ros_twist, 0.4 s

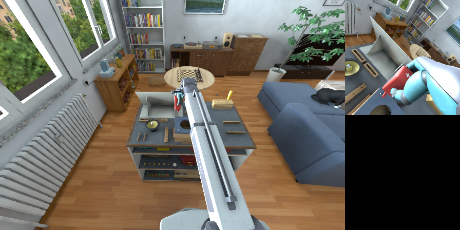R 775 148 318, -1 3 -100, 97 24 0, 35, tips 23 19 122, 22 71 123, 5 69 123, -8 29 64, -17 31 56. Base. Camera 37 174 879, 73 2 -69, 2 -100 0

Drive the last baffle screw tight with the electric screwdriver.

twist: {linear: {x: -0.005, y: -0.010, z: 0.045}, angular: {x: 0.00, y: 0.00, z: -0.02}}
gripper: {position: 0.021}
thumb: {thumb_x: -0.008, thumb_y: 0.000, thumb_z: -0.002}
index: {index_x: 0.002, index_y: 0.000, index_z: 0.002}
middle: {middle_x: 0.000, middle_y: 0.000, middle_z: 0.000}
ring: {ring_x: 0.000, ring_y: 0.000, ring_z: 0.000}
little: {little_x: 0.000, little_y: 0.000, little_z: 0.000}
cmd_vel: {linear: {x: 0.000, y: 0.000}, angular: {z: 0.000}}
